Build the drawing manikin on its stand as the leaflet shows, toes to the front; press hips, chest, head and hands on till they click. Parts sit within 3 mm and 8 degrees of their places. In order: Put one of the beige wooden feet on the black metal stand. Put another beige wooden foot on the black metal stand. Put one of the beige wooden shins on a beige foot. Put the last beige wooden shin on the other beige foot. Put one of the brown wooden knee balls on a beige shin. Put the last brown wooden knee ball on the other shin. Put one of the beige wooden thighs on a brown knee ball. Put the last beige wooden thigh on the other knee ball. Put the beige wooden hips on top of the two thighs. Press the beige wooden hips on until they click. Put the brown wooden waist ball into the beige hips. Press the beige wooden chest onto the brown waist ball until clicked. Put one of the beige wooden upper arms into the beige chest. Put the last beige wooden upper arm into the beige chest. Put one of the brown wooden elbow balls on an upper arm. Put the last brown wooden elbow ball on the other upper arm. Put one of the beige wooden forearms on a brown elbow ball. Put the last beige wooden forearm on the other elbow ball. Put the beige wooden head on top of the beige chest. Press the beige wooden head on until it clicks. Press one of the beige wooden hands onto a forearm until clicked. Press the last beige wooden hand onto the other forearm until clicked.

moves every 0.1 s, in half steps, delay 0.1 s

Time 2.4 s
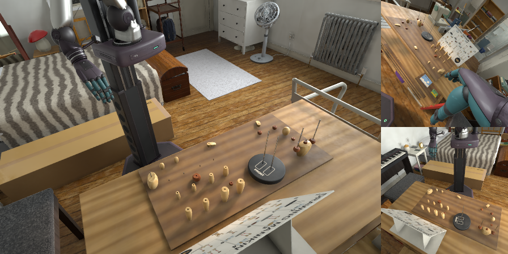C540 R403607437500600500573500432096t515488623i521606624m504606625r487607622l472604602e396476486

hold
B502502500
B508508500
B516515500
R507500501 B524523500
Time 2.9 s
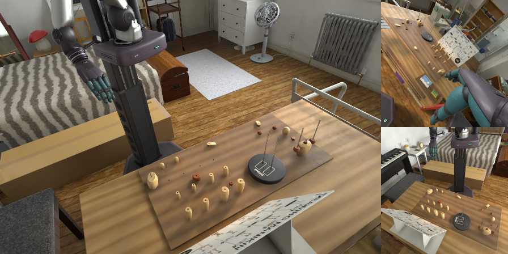C540 R407607437500600500573500432096t515488623i521606624m504606625r487607622l472604602e401476487

B531530500
B536536500
B541540500
B544543500
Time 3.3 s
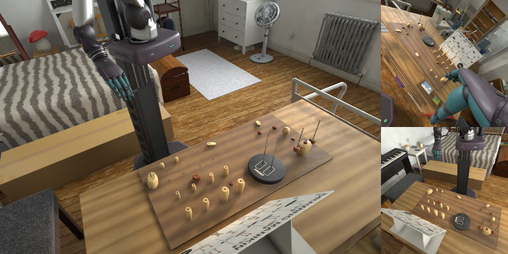C540 R429607438500600500574500432096t515488623i521606624m504606625r487607622l472604602e422476487

B546545501
B547546501
B547546500
B545544500
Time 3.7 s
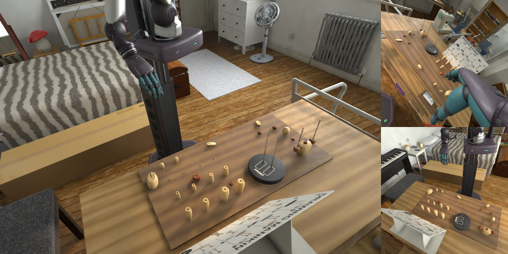C540 R458607439500600500574500432096t515488623i521606624m504606625r487607622l472604602e451476488

B542541500
B538536500
B532531500
B525524500
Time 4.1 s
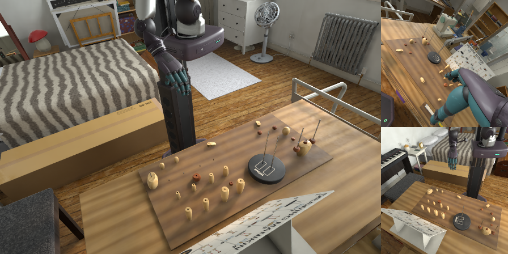C540 R482607439499600500574501432096t515488623i521606624m504606625r487607622l472604602e474476488

B518517500
B510510500
hold
hold
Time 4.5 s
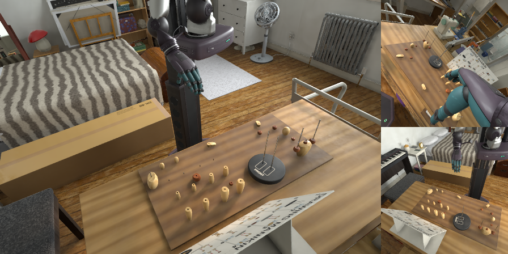C540 R489607440499600500574500432096t515488623i521606624m504606625r487607622l472604602e481476489

hold
hold
hold
hold
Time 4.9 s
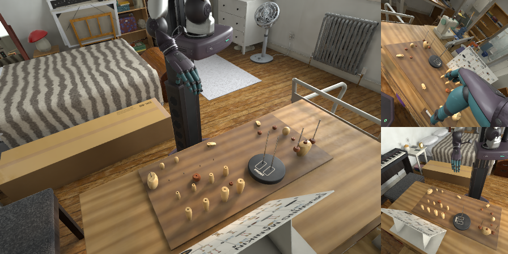C540 R488607439500600500574500432096t515488623i521606624m504606625r487607622l472604602e481476489

hold
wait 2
Ri498500500m500487500r500495501
Ri496500500m500461491r500472499l501485506
Ri495500500m501444468r501440477l505454502
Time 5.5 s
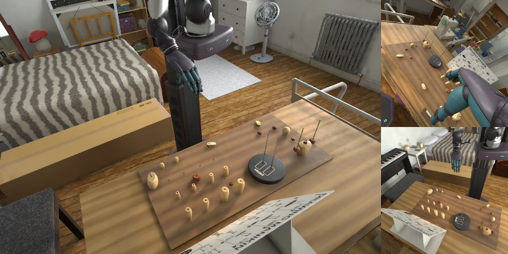C540 R488607440500600500574500432096t515488623i520606624m504597625r487603622l472604603e481476489

Rm502455454r502443452l507438477
Ri498500500m502479461r505469448l506455454
Rr502494470l504484459
Rr500500493l500499480
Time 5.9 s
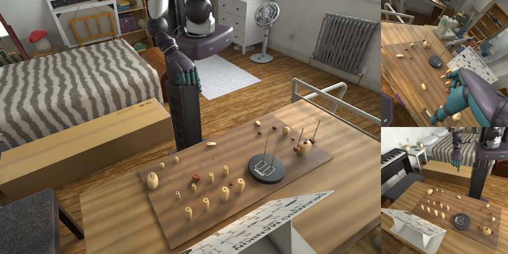C540 R488607440500600500574500432071t515488623i516605624m506544577r490540571l478538572e481476489

Rr500500498l501500497
R497492497t500509501i500491501r500500498l501500497
R489474488t500512501i500489501l501501498
R499468480501502499500t500514501i500486501l500501498
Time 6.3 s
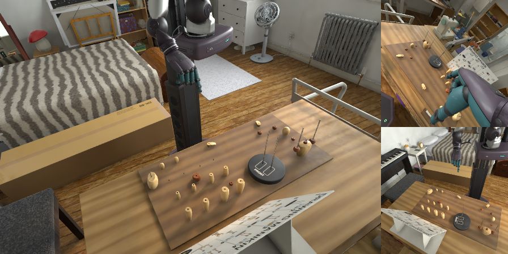C540 R488607439500600500574500432063t515493624i515599625m506543575r490540567l479538561e482475489

R537488483503508497500t500512500i500487500
R579518490505516494500t500513500i500487500
R606542499504524493500t500513500i500488500
R612552504504530493500t500512500i500488500
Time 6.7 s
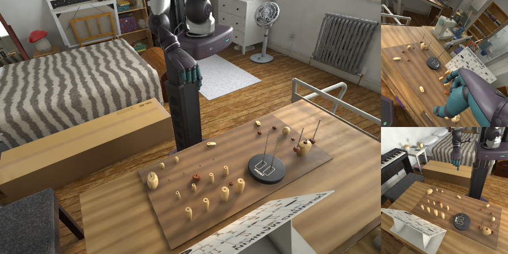C540 R495606436502600502570500428038t515510624i515582625m506543575r490540566l479539560e484475488

R602552509505532494500t500510500i500495500
R591550513505534494500t500502500i500495500e522522434
R584546514505536494500t500502500e560522425
R579546515504540496500i500498500e591524418
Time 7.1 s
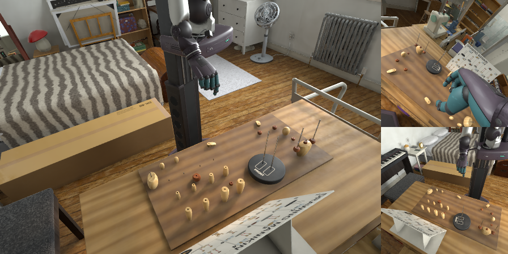C540 R512614438507600504555499417024t515519624i515573625m506543575r490540566l479539560e487479478

R576546515504544496500t500501500e604530418
R570548518503548497500t500506499i500493499m500500499r500500499e609538421
R565548521501550496500t500501500i500499500m499500500e613546429
R558546523500550497500t500501500e613550438
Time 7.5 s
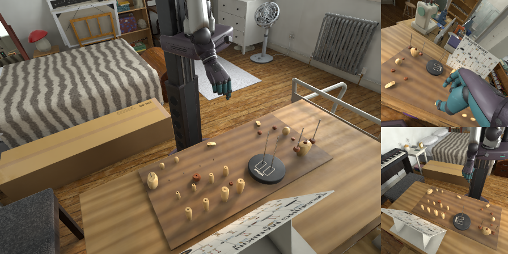C540 R526622440511599504533500406018t515523624i515569625m506543574r490540566l479539560e504485464

R554544524500550497500e612554448
R549542526500550497500e611554458
R547542529500550497500i499501500m501500500
R544540529498550496500r500500501
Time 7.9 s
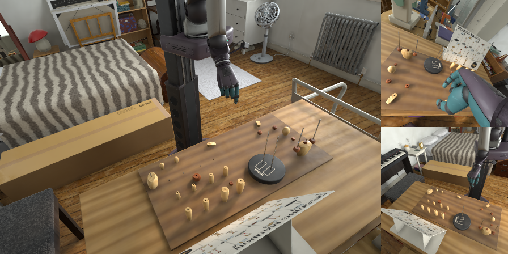C540 R535629444515599501505500400020t515522624i516571625m506543574r490540566l479539560e522494457

R543538530498550496500
R540538531498550496500
R536538532500550497500
R534536531500548497500
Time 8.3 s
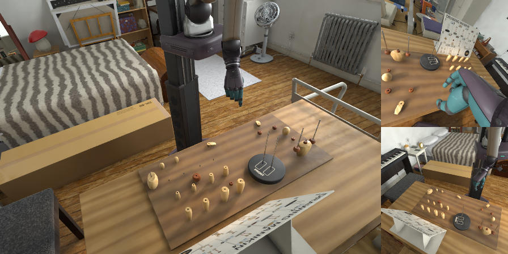C540 R543636448517599496477500403020t515522624i515572625m507543574r490540566l479539560e538503455

R534536531498548496500
R534534531498550496500
R533534530497550497500
R533534530499550499500
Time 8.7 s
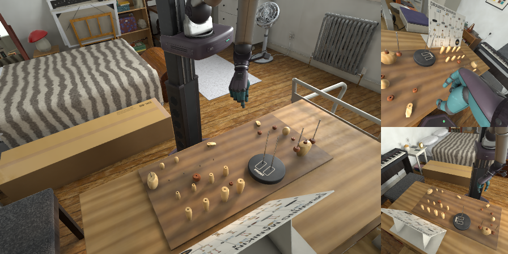C540 R549642453517598490450500413020t515522624i515572625m507543574r490540566l479539560e548511455

R531532528499548499500e537548495
R532532527500548497500
R531530525498548496500
R531530525497550497500
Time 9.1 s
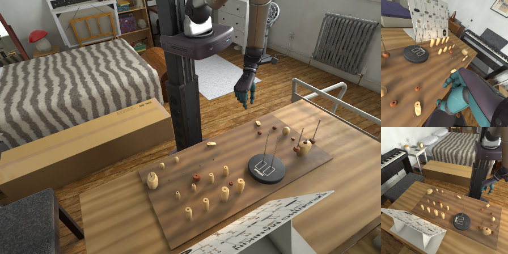C540 R555648458515598485428500431020t515522624i515572625m507543574r490540566l479539560e554519454

R529530524499550499500
R529528524499550499500
R528528523499548499500
R528528523497548497500
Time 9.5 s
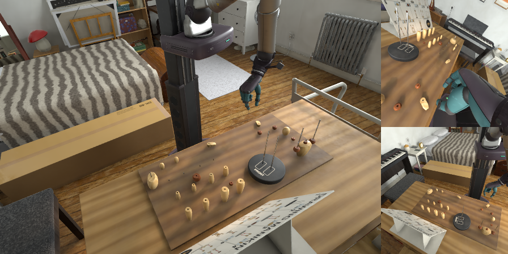C540 R560653461510597479411500454020t515522624i515572625m507543574r490540566l479539560e558526454

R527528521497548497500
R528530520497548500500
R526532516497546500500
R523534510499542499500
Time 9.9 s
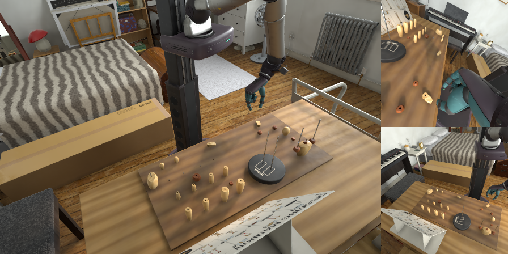C540 R565658465504597475402500481020t515522624i515572625m507543574r490540566l479539560e561534453

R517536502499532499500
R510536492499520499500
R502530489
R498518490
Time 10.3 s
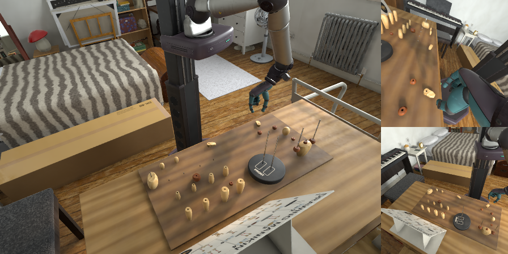C540 R568664465500596474400500498020t515522624i515572625m507543574r490540566l479539560e562540452

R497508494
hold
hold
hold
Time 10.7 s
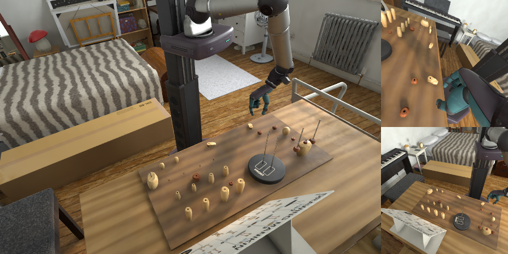C540 R567665464500596474400500499020t515522624i515572625m507543574r490540566l479539560e562541452

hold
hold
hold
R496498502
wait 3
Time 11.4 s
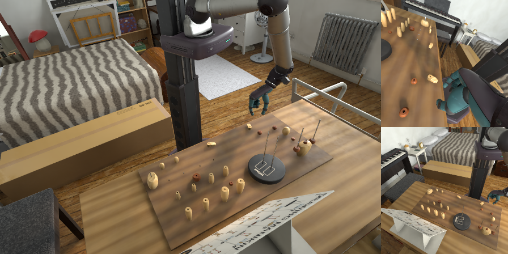C540 R567665464500596474400500499020t515522624i515572625m507543574r490540566l479539560e562541451

R498480511
R492464520
R468462514489500501500
R440476497476502500500
R430500479472502501500
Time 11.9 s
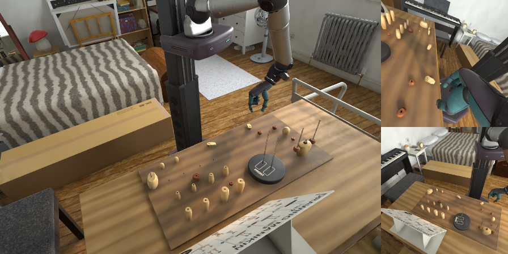C540 R565661466500596471400500499020t515522624i515572625m507543574r490540566l479539560e562536453

R438518468476502500500
R459530468484500499500
R477530474
R489520485
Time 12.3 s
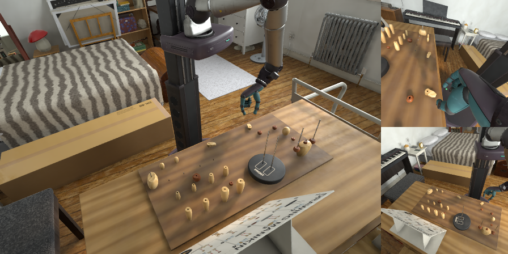C540 R556664461500591459400500500020t515522624i515572625m507543574r490540566l479539560e564539454

R495510493
hold
hold
hold
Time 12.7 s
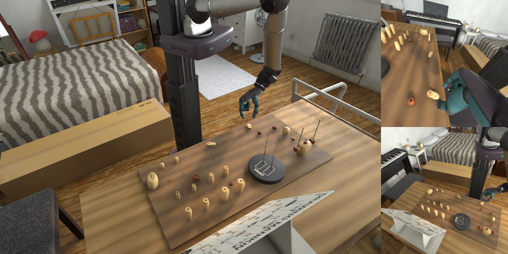C540 R555665459500591458400500499020t515522624i515572625m507543574r490540566l479539560e564540454

R500510494t500503500i500497500r500500499
R499522486t500509498i501491498m500500498r500500498l500500498
R500534479t500504499i501496499m499500500r500500499l501500500
R499540475500498500500t500498500i500502500r500500501
R499538477i499504501m500500501l500500501
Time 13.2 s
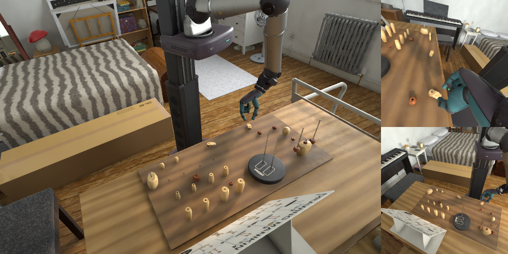C540 R556670456500591458400500499013t515527623i516567624m506543574r490540566l479539559e564544453

R498532482t500497501
R497518489
hold
hold
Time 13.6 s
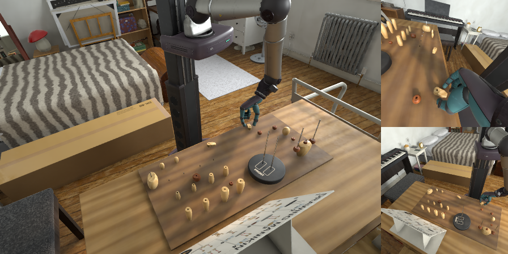C540 R556674454501591458400500499018t515524624i515570625m506543574r490540566l479539560e564548453

R497500500
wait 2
Rt500505500i500496500
hold
Rt500506500i500496500
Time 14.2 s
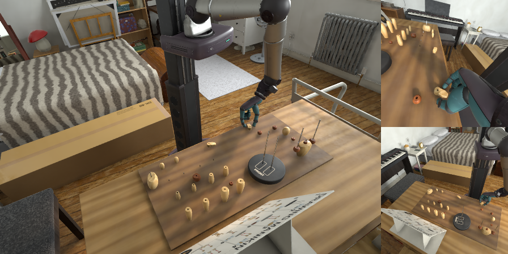C540 R555674454501591458400500499013t515527624i515567625m507543574r490540566l479539560e564548453

Rt500505500i500496500
Ri500496500
Rt499504500i500496500
Rt499505500i500495500
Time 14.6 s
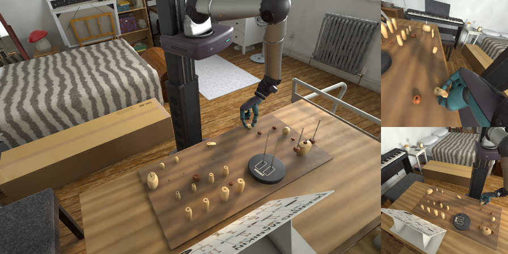C540 R555674454501591458400500499007t515531625i515563626m507543574r490540566l479539560e564548453

Rt499503500i501500500
Rt500505498i501496498r500500499
Rt500509497i501492497m500500497r500500497l500500498
Rt501510497i501490497l501500497
Rt500506498i500494499m500500497r500500497
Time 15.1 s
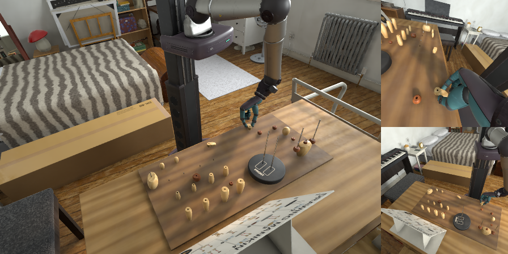C540 R555674454501591458400500499005t515532624i515562625m507544573r490540564l479539559e564548453

Rt500504498i500496499m500500497r500500497l501501497
Rm500500497r500500497
Rt501504499m500500497r500501498
Rt501505499l500501499
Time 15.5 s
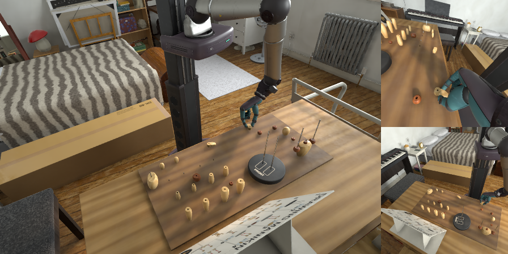C540 R555675454501591458400500499006t515532624i515562625m507544569r491540561l479540555e564548453

hold
hold
R499480501
R499460499
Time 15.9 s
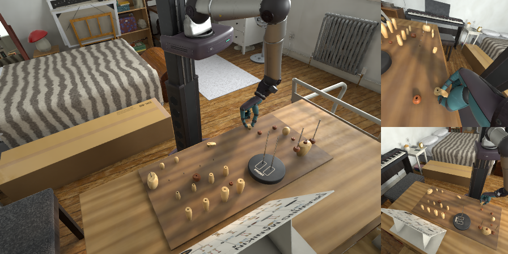C540 R555674454501591458400500499006t516532624i515562625m507544568r491541560l479541554e564547453

R497444494500488500500
R495440487499476501500e490444505
R493448481499464501500
R493460475500458500500
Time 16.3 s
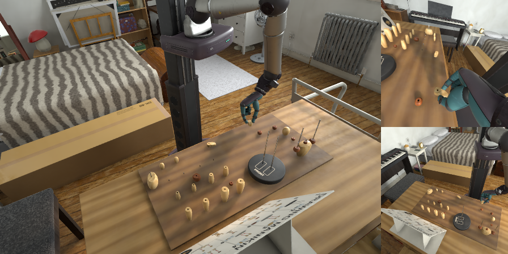C540 R555666453504591458400500490006t516532624i515562625m507544568r491541560l479541554e563538453

R493470472500454500500
R493474472499454499500
R493476472499452499500
R491478471500452500500
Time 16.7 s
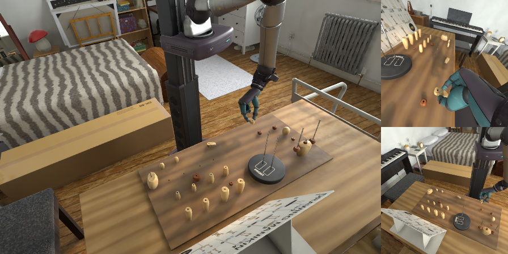C540 R555661448515591460406500465006t516532624i515562625m507544568r491541560l479541554e563532455

R491478471500452500500
R491478471500452500500
R493478469500452500500
R494478468500452500500
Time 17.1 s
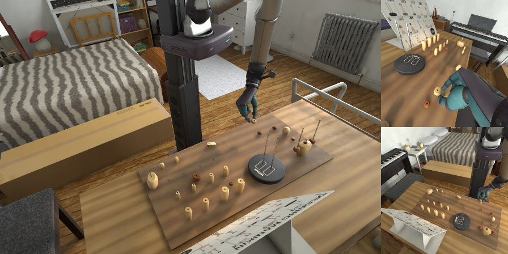C540 R555657443525591466420500440006t516532624i515562625m507544568r491541560l479541554e561527456

R493476466500454500500
R493476466500454500500
R493474464499454499500
R493474464499452499500
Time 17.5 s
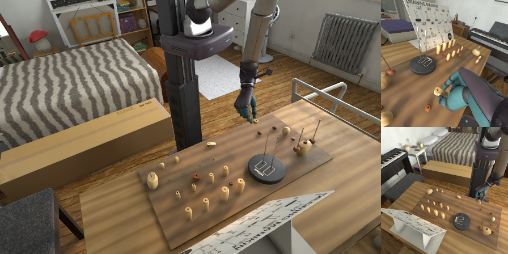C540 R554653438533591474439500421006t516532624i515562625m507544568r491541560l479541554e557523455

R494474462500452500500
R494474462500452500500
R494472462500452500500
R494470459499452499500m500500499r499501499
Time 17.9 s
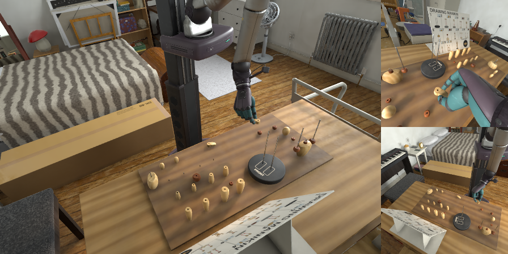C540 R554649432539591484463500407006t516532624i515562625m507544568r491541560l479541554e550518452

R495470458500452500500i501495499
R495468455500452500500
R495468455501452499500
R495466452501452499500
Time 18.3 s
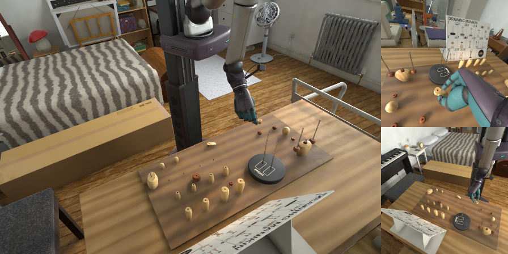C540 R554644425542591496490500401006t516532624i516562625m507544567r490542560l479541554e539511449

R495464449499452499500t501506499i501494498l500500499
R495460446499452499500t501507499i501493498m500501499r500501499
R494458444500452500500t501508498i501492498m500501498r500501498l500500498
R494454438500452500500t501510497i501491497m500500497r500501498
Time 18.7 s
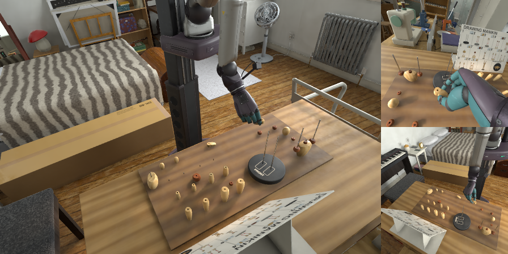C540 R554639416542591507518500402006t516532624i516562625m507544566r490542559l478541553e524505447

R494450430500452500500t501510497i501490497m500500498r500501498l500501498e406476496
R493444421500452500500t501510497m500500498r500501498e413482497
R493436410497454500500e435488500
R491434403499458501500e467496500
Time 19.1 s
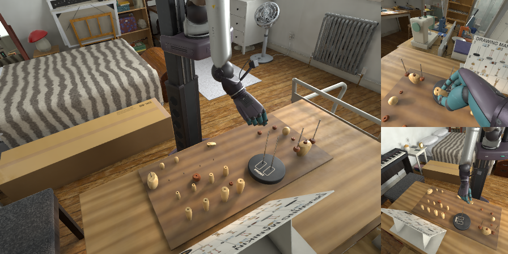C540 R553630405539590519544500410005t516533624i515561625m507545563r490543556l478542551e510502446

R491448408499466501500t501509498i501491498
R492468425501476501500t501505499i501495499
R495496455t500504499m500500502r500499501l501499501
R498514479i501495498r500499502l501499502
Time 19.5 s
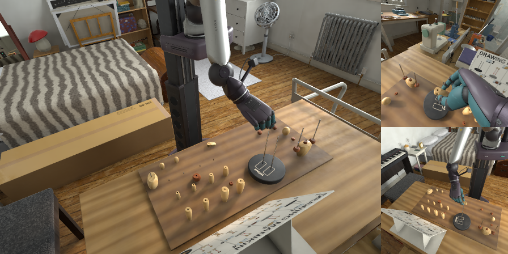C540 R552623390534591525560500420006t516532624i515562626m507545563r490543556l478542551e510504445

R498516496m500500503r500499502
R499510501
hold
R500500503
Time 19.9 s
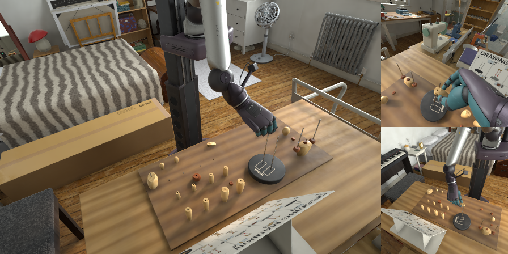C540 R552625388534591526561500420006t516532624i516562625m507544566r490542558l479541553e510506443

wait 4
R500498503
R502498504
hold
hold
